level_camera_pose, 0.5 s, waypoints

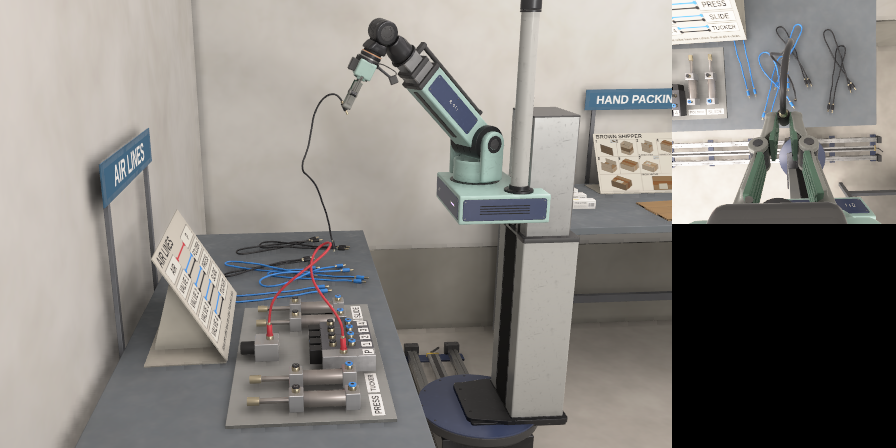R 33 240 2073, -45 89 -2, -6 -1 100, 11. Base. Camera 1591, 0 28 96, 100 1 0
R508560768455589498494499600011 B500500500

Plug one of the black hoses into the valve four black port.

R519573741460592498494500600000 B500499500
